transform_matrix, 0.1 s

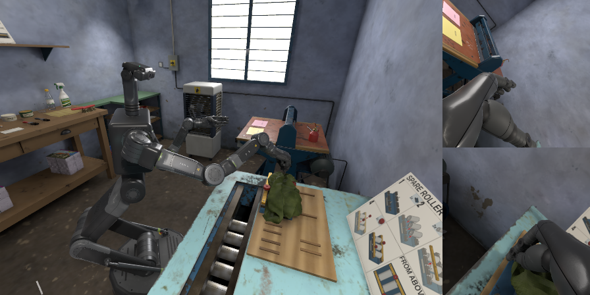R 732 -245 94, 20 -3 -98, 90 -39 20, 0, tips 12 51 123, 23 43 123, 6 55 129, -10 43 56, -22 42 51. L 522 145 259, 65 -75 10, -76 -65 4, 96, tips 15 12 123, 21 -106 124, 4 -106 125, -13 -107 122, -28 -104 102. Base. Camera 100 -1043 651, 30 86 -42, 95 -32 3
right matrix: 0.383 0.901 0.201 0.732 0.922 -0.385 -0.032 -0.245 0.048 0.198 -0.979 0.094; gripper: 0.000; thumb: 0.012 0.051 0.123; index: 0.023 0.043 0.123; middle: 0.006 0.055 0.129; ring: -0.010 0.043 0.056; little: -0.022 0.042 0.051
left matrix: -0.033 -0.758 0.652 0.522 0.104 -0.651 -0.752 0.145 0.994 0.043 0.101 0.259; gripper: 0.096; thumb: 0.015 0.012 0.123; index: 0.021 -0.106 0.124; middle: 0.004 -0.106 0.125; ring: -0.013 -0.107 0.122; little: -0.028 -0.104 0.102
base: 0.000 0.000 0.000

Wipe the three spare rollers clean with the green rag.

right matrix: 0.384 0.901 0.202 0.715 0.922 -0.386 -0.030 -0.286 0.051 0.198 -0.979 0.094; thumb: 0.018 0.067 0.116; index: 0.020 0.037 0.120; middle: 0.004 0.036 0.118; ring: -0.010 0.044 0.055; little: -0.021 0.042 0.051
left matrix: -0.034 -0.758 0.651 0.522 0.103 -0.651 -0.752 0.144 0.994 0.042 0.100 0.259
